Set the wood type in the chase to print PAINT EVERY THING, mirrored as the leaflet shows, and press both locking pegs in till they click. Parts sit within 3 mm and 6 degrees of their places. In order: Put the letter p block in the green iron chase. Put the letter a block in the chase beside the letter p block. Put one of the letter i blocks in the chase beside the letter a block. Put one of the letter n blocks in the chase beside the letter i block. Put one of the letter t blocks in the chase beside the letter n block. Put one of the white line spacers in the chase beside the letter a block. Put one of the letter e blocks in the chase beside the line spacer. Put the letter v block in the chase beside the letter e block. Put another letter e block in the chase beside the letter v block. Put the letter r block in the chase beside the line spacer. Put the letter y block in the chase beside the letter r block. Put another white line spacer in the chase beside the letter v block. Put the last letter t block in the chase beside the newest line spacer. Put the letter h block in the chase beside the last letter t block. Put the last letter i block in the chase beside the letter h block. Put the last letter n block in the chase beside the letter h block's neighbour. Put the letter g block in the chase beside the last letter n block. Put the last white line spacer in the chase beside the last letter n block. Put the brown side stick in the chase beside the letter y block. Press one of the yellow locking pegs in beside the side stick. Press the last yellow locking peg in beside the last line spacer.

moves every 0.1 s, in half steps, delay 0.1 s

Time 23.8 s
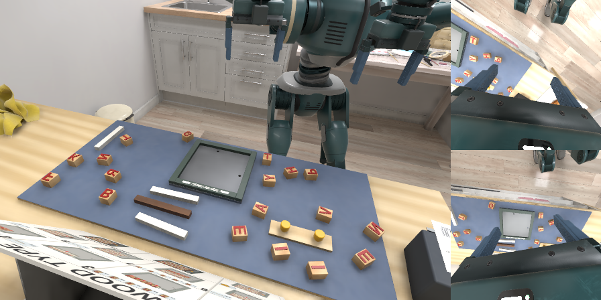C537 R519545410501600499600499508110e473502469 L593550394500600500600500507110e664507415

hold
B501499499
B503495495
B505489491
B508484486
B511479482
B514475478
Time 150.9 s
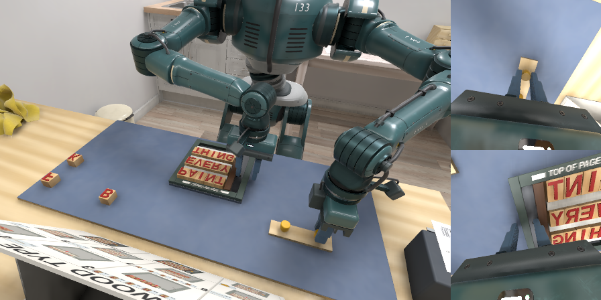C537 R520607368500600500403500526032e456545406 L554606326500600500474500404019e613536370

hold
R503498500
R506496498 L499498498
R506484498 L499482498
R502470499 L498464501
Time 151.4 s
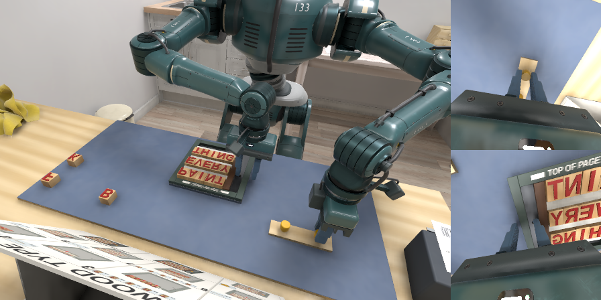C537 R520607368500600500404500526032e456545406 L554606325500600500474500404019e613536370

R492464503 L497454505
R477468510 L492456509
R449470523 L477470523
R421470532500500500528 L466484537
R401468543 L456490548e486490496
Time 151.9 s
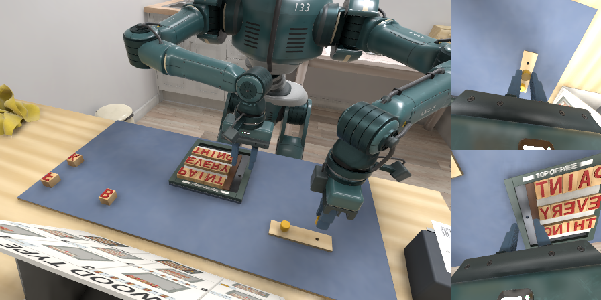C537 R515598371499600500403499526032e450540408 L552596328500600500474500403019e614532370

R392466547502500499500 L454492552
R388466548 L453496553
R388466548 L453498553
R388466548 L453500553
R388466548 L453500553
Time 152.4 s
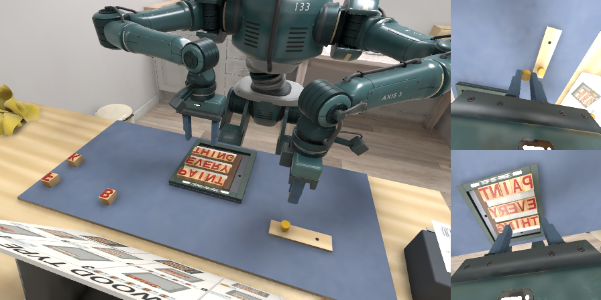C537 R486589383500600500403500526060e425535427 L540594342500600500474500404019e610530369

R388466548 L453504553
R391466546 L453506553
R404470540e478490556 L453508553e462494497
R424476533e479488573 L453508553
R451486521 L453512553
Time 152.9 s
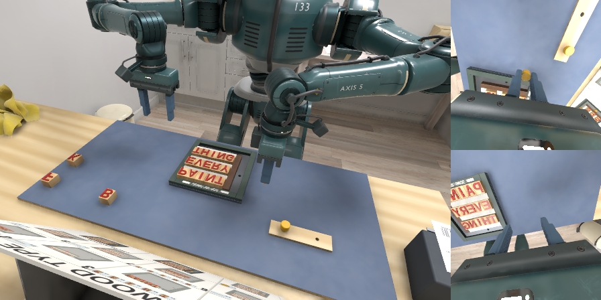C537 R457580395499600500403499526060e411532454 L527595356500600500474500404019e601531368

R475492510 L454512552
R491498502 L461514544
L468512533
L479508522
L489504512
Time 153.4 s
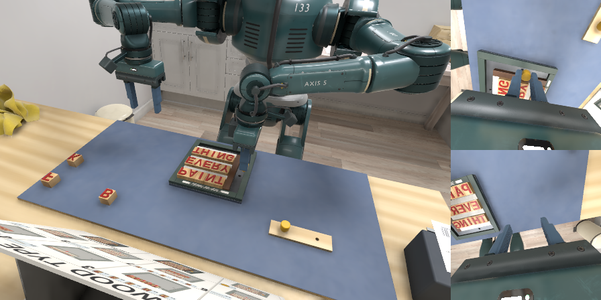C537 R450578398500600500403500526060e409530461 L517598368500600500474500404019e591532368

L495502504500502500500
hold
hold
hold
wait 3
L503510500
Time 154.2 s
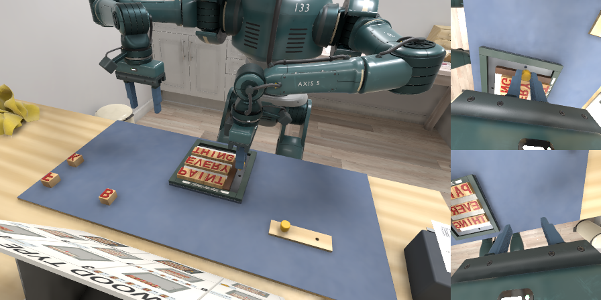C537 R450578398499600500403499526060e409530461 L515599370500600500473500404019e589532368

L503520500
L501522502
L500518500
L500512500
L500508500
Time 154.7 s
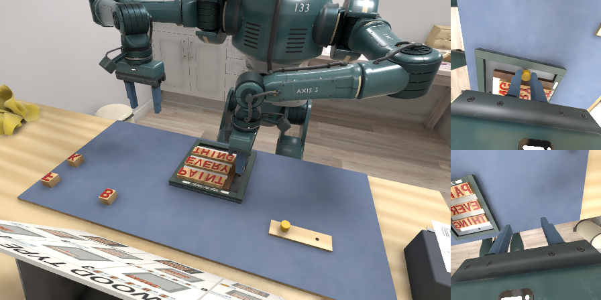C537 R450578398499600500403499526060e409530461 L515604370500600500473500404019e589535368

L500508500
L500510500
L500514500
L500516500
L500520500
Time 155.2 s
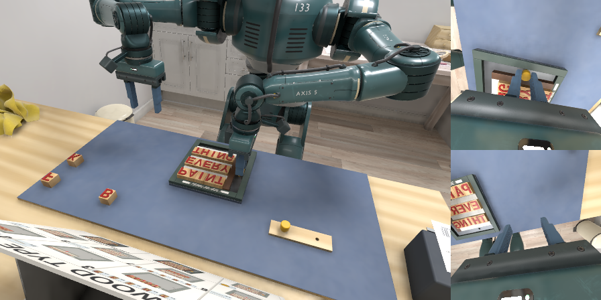C537 R450578398499600500403499526060e409530461 L515605370500600500473500404019e589536369

L500522500
hold
hold
R499502498502500499500
hold
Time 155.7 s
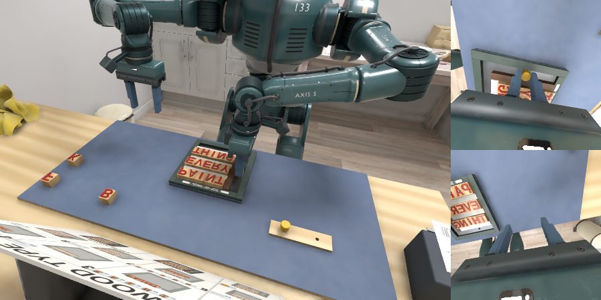C537 R450578398499600500403499526060e409530461 L515606370500600500473500404019e589536369

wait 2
L503510500
L503502500
L502500499
L502498499
hold
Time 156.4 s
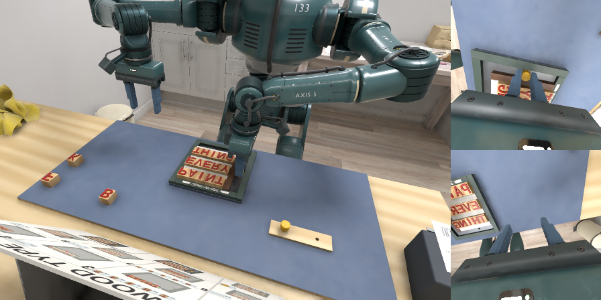C537 R450578398500600500403500526060e409530461 L515606370500600500473500404019e589536369

hold
L502498499500500500513
hold
L501488502
L500478500
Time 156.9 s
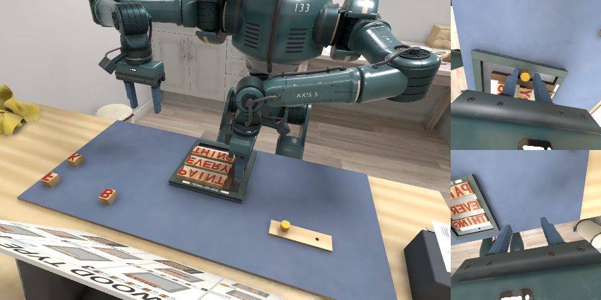C537 R450578398500600500403500526060e409530461 L515606370500600500473500404032e589536369

L504474492500504500500
L511478481500514500500
L526480456499534498500e519482498
L539484430500552500500e532482498
L548488413500564500500
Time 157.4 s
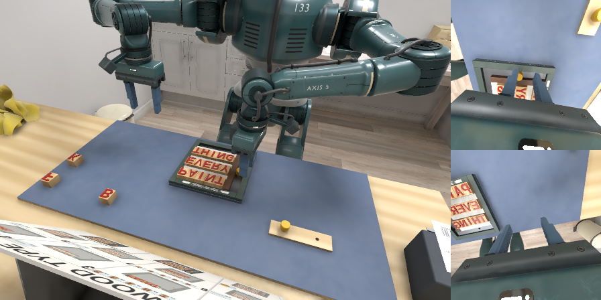C537 R450578398500600500403500526060e409530461 L519599363500600500456500410032e592533368

L555494405500570500500
L556500404500574500500
L555508405500572500500
L548512419499562498500
L539514433499550498500
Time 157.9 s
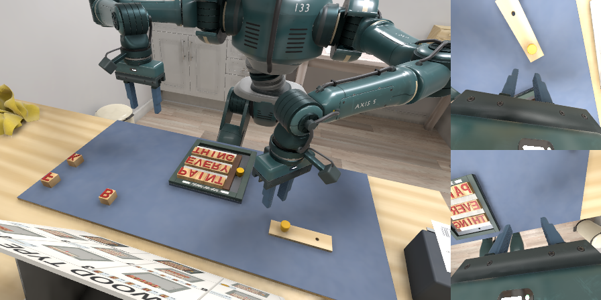C537 R450578398500600500403500526060e409530461 L533599338500600501411500454032e601533368

L523510459500534500500
L511506478498518501500
hold
L502502499
hold
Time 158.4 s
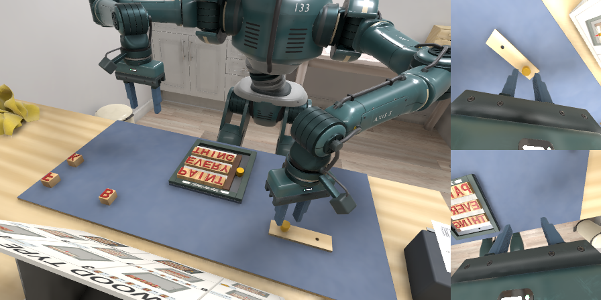C537 R450578398500600500403500526060e409530461 L538601330500600500403500474032e602535368

L500500500
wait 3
L499510498
L497520500
L498524501
L500522500500500500478e494504499
hold
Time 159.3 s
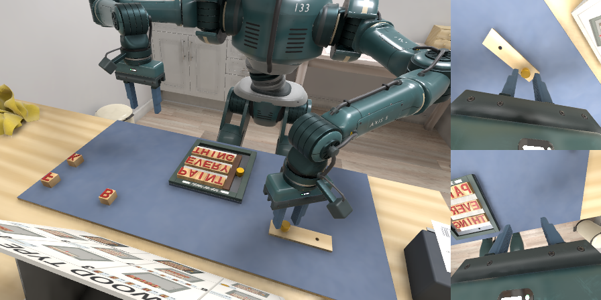C537 R450578398500600500403500526060e409530461 L537604330500600500404500474032e601537368

L499502498500500500500
L500500500
L500498500
L500482500
L498464501
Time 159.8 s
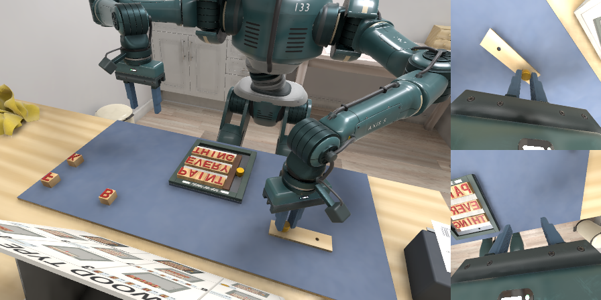C537 R450578398500600500403500526060e409530461 L537606330500600500403500474019e601536368

L496454508500502500500
L491456520500504500500
L472466545500510500500
L456482573502518499500
Re501500502 L444488593502522499500e479486499
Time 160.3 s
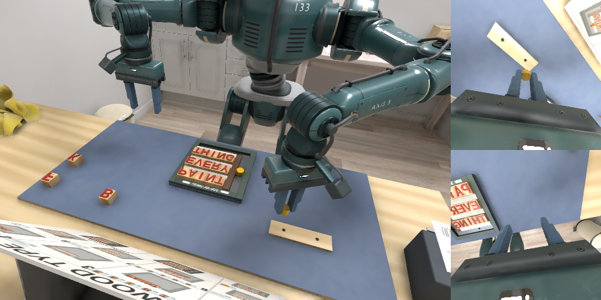C537 R450578398500600500403500526060e409530461 L535596335500600500403500477019e602532368

L440492601500524500500e470488498
L437496604500526500500e462492500
L437500604501526502500
L438506605503524500500
L438508605503524500500
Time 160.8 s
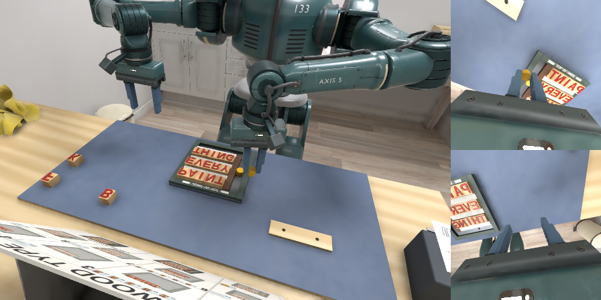C537 R450579398500600500403500526060e409531461 L519594362500600499400500500019e593530368

L437514604500524500500
L439516600500524500500
L449516587500522500500e437504514
L459516571501516502500
L474510544501510502500
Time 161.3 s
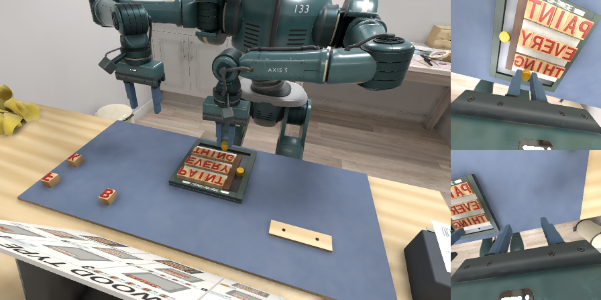C537 R450578398500600500403500526060e409530461 L503598389501600500402501522019e575532371

L487506523500506500500
L495502507
hold
L500500500
L500500500
hold
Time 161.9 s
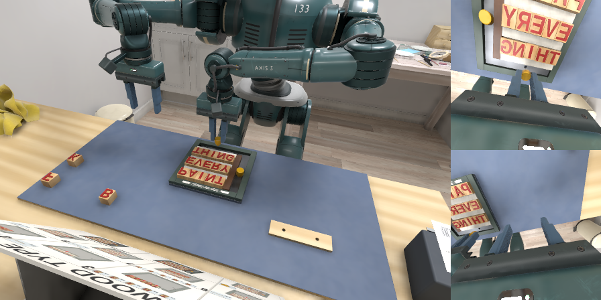C537 R450578398500600500403500526060e409530461 L499599395500600500404500527019e570533373

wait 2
Re498492501 L500510500
L500520500
L500524500
L502520499
L500512500
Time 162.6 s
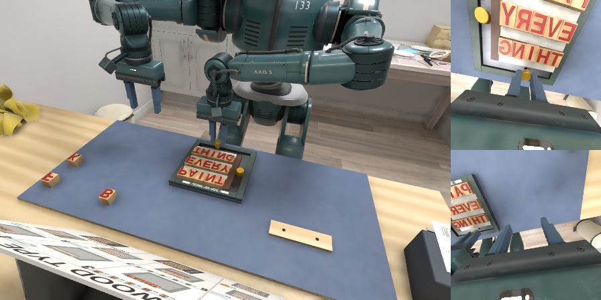C537 R450578398500600500403500526060e409529461 L499602395500600500404500527019e570534373

L501508502
L500508500
L500512500
L500514500
L500518500
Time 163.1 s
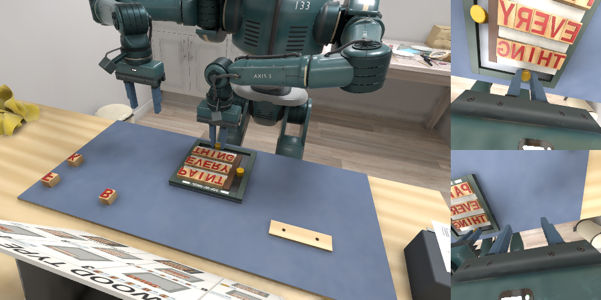C537 R450578398500600500403500526060e409529461 L499605395500600500404500527019e570535373

L500520500
L500522500
hold
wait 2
L500510500
L500502500
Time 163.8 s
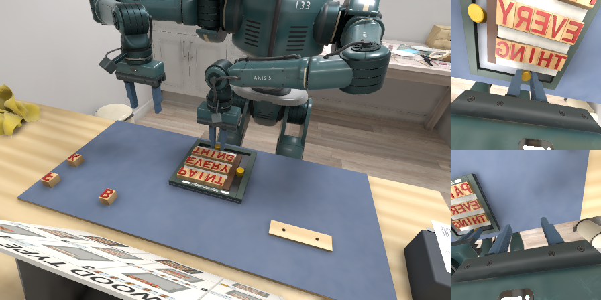C537 R450578398500600500403500526060e409529461 L499606395500600500404500527019e569536373

L500500500
L500498500
hold
hold
L500498500500500500512
hold
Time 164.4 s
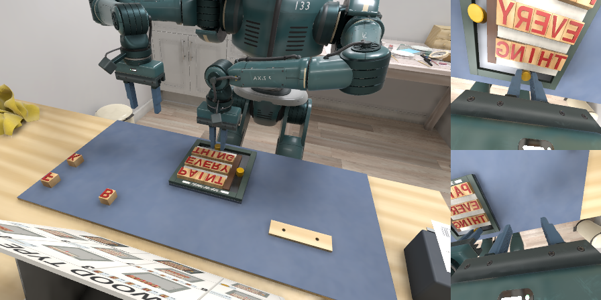C537 R450578398500600500403500526060e409529461 L499606395500600500404500527019e570536373

L500488500
L502478499
L509474495
L521474491
L547468475
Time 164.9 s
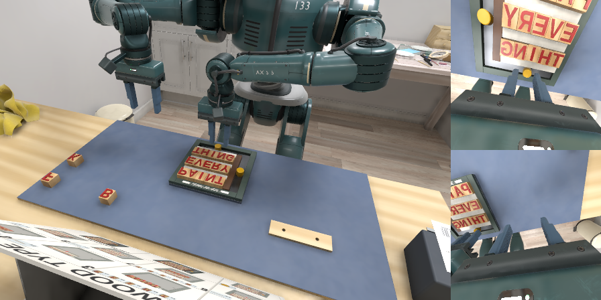C537 R450578398500600500403500526060e409529461 L500602395500600500404500527031e571534372

Re500502500 L574460461500500500529e581470479
Re500500500 L592454452e603464482
L601448448e614466489
L604446445e618472498
L603448446e616472508
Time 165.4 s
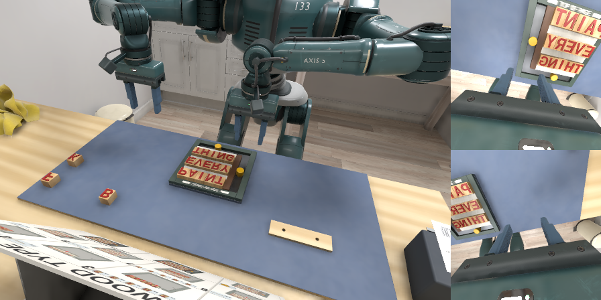C537 R450578398500600500403500526060e409529461 L522589383500600500404500527056e593526368

L589456455502500499500e598476514
L571464464
L545478477
L524490489
R500500500 L509496495
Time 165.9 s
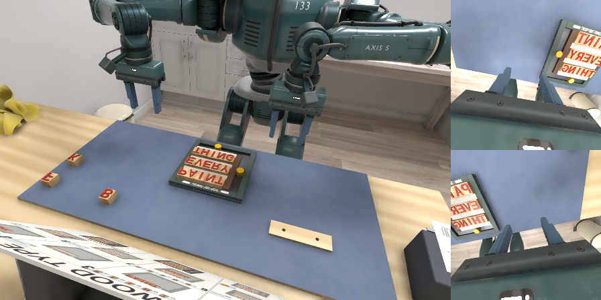C537 R450578398500600500403500526060e409529461 L541580373500600500404500527060e616521371

hold
hold
hold
hold
hold
